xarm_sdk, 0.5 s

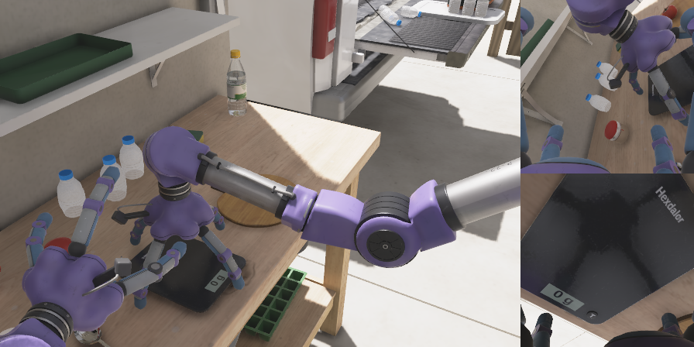R 724 -163 901, 0 0 -100, -10 -100 0, 195, tips 0 -131 164, 132 0 164, 0 132 164, -133 0 164. L 727 15 1109, 28 -96 -7, -95 -27 -15, 195, tips 0 110 179, 110 0 179, 0 -110 179, -110 0 179. Camera 255 466 1608, 36 -77 -54, -91 -42 -1
right.set_servo_cartesian([723.7, -162.7, 900.9, 180.0, 0.2, -5.6])
right.set_gripper_position(850)
right.move_thumb(0.0, -131.5, 163.7)
right.move_index(132.2, -0.2, 164.5)
right.move_middle(0.1, 132.3, 164.4)
right.move_ring(-132.5, -0.1, 164.4)
left.set_servo_cartesian([727.3, 14.7, 1108.6, -114.5, -80.3, -139.4])
left.set_gripper_position(850)
left.move_thumb(0.0, 109.8, 178.8)
left.move_index(109.9, 0.0, 178.8)
left.move_middle(0.0, -109.9, 178.8)
left.move_ring(-109.9, 0.0, 178.8)

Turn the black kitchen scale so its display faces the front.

right.set_servo_cartesian([726.5, -162.3, 972.3, 184.7, -6.7, -6.1])
right.move_thumb(0.0, -131.6, 163.6)
right.move_index(131.7, -0.5, 164.9)
right.move_middle(0.2, 132.1, 164.4)
right.move_ring(-133.0, -0.2, 164.1)
left.set_servo_cartesian([727.3, 14.7, 1108.7, -114.5, -80.4, -139.5])
